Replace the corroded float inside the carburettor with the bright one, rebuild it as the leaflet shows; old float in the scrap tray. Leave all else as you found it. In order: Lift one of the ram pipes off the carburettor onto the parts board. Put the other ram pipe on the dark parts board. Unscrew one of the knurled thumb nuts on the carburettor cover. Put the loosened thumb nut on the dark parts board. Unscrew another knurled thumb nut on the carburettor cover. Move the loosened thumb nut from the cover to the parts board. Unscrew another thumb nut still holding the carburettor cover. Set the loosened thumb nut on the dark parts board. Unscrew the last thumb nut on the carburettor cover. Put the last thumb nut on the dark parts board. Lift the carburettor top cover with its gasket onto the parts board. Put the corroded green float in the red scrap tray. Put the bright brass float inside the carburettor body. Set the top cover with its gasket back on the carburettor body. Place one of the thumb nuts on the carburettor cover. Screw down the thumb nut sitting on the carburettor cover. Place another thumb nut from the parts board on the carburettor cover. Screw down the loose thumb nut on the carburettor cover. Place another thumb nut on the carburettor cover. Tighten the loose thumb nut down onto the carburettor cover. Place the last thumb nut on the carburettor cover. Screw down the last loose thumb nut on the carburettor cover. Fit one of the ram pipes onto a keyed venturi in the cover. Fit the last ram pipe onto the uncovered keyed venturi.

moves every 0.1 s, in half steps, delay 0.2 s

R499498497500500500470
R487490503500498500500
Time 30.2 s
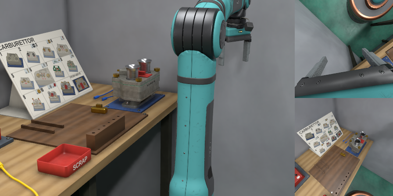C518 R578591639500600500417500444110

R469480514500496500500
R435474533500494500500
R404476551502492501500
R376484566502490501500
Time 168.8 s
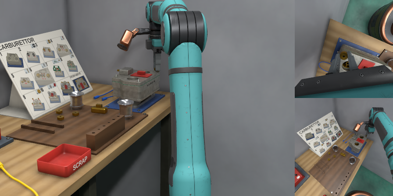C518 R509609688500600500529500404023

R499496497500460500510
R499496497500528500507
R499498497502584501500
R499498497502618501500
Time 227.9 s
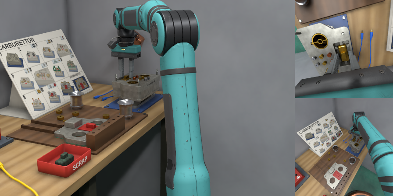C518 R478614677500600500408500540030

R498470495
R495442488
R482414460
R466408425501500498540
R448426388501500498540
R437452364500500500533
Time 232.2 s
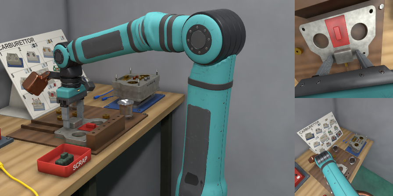C518 R439632590500600500460500408072

R501498498500500500460
R501498498500500500460
R501498498500500500460
R501498498500500500460
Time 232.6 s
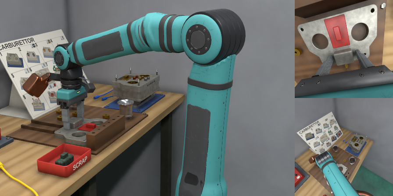C518 R439633590500600500460500408070

R503498499500500500490
R503498499500500500490
R503498499500500500490
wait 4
R500472500
R502442501
R503396504
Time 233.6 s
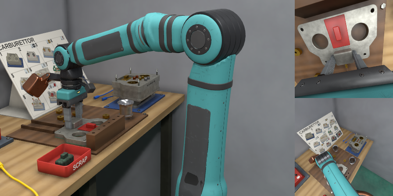C518 R439633590500600500460500408052

R507364508
R512346521
R520346537
R530360562
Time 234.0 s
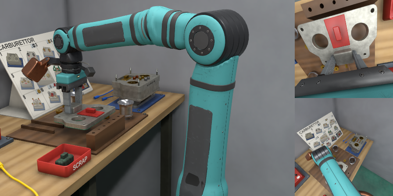C518 R439617591500600500460500408052

R543380586
R553414611
R562448628
R567476640
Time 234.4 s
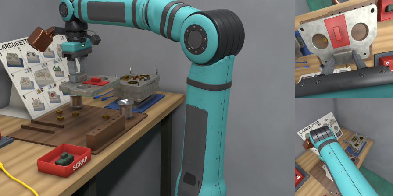C518 R444595602500600500460500408052

R572490644
R572496644
R572496644
R571496646
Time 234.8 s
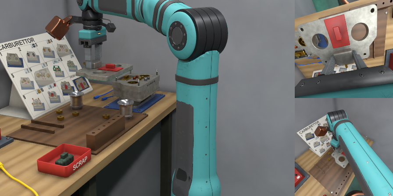C518 R454590625499600500460500408052

R571496646
R571500646
R570504644
R566522637
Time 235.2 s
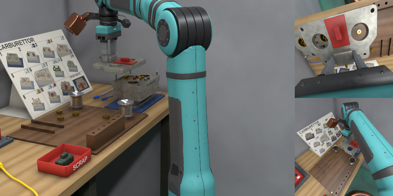C518 R466590650499600500460500408052

R560538623
R543554588
R526558551
R512540517
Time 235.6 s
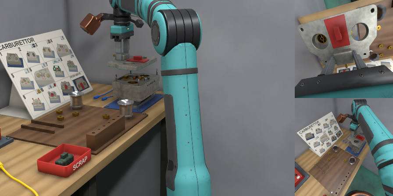C518 R476595672499600500460500408052

R503520504
R501502498
hold
hold
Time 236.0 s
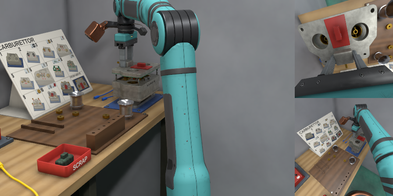C518 R479602677500600500460500408052

hold
hold
hold
R498494495
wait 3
R499494497499500497500
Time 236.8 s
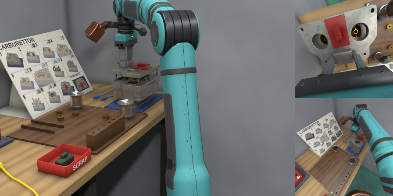C518 R479602677500600500460500408052

hold
hold
hold
R501494498
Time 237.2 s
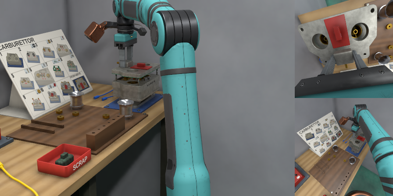C518 R478602677500600500460500408052

R501498498
R501502498
R500504496
R500502496
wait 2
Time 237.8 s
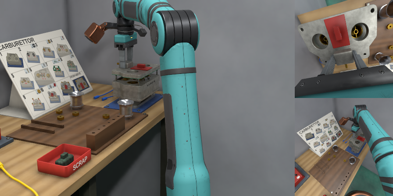C518 R479603677500600500460500408052

R501496498
hold
hold
hold
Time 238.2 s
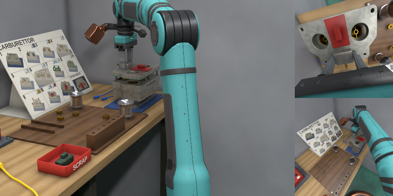C518 R479604677500600500460500408052

hold
R499502497
R499512497
R499522497
R500524496
R500518496
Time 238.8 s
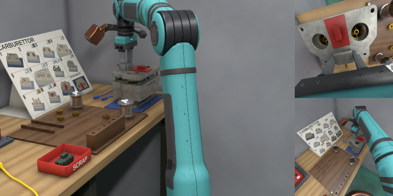C518 R479605677500600500460500408052

R500510496
hold
hold
hold
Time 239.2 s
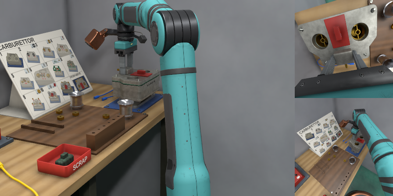C518 R479610677500600500460500408052

R501496498500500500521
hold
hold
R499500497
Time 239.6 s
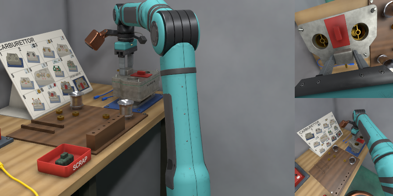C518 R479610677500600500460500408069

hold
hold
hold
R499474497
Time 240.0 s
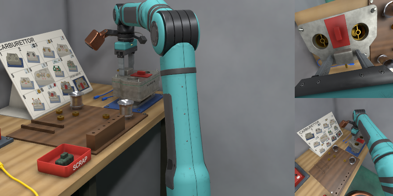C518 R479610677500600500460500408073

R496452494500498500500
R482430478500484500500
R462426455500466500500
R434440425500448500500
R413458401500438500465
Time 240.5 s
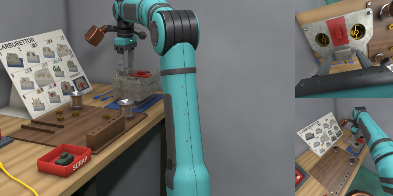C518 R478604676500600500462500408073

R400478386500434500500
R396490380500432500500
R395498379500432500500
R396504380499432502500
